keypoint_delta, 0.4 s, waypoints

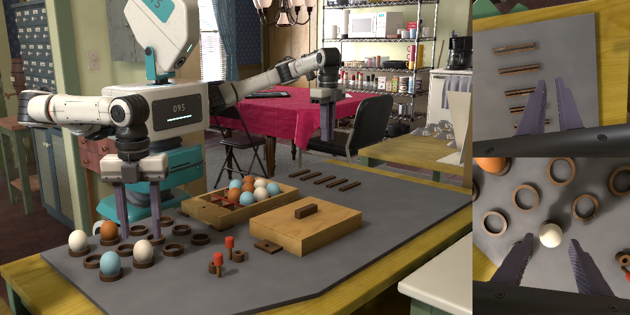R -214 408 925, 0 100 0, 100 0 -5, 56. L 292 357 1539, 0 100 0, 74 0 67, 16. Base. Camera 494, -1 26 96, 100 3 0

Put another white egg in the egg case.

R501527502498499499498501499 L500500500 B500500500
